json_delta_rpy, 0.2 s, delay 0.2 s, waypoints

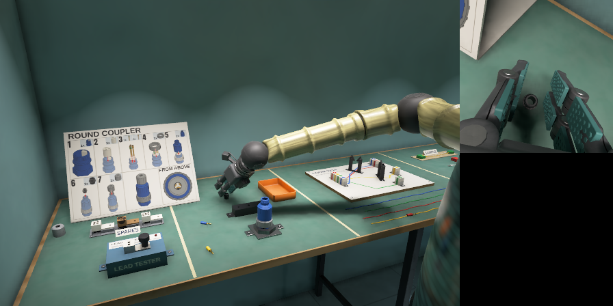R 903 -276 43, 70 -5 -71, -7 -100 0, 32. Camera 127 358 496, 72 -62 -31, -65 -76 -2

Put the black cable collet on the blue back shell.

{"arm": {"position": {"x": -0.3, "y": 0.1, "z": 0.2}, "rotation": {"roll": 0.0, "pitch": 0.0, "yaw": -0.1}, "grip": 0.12}}
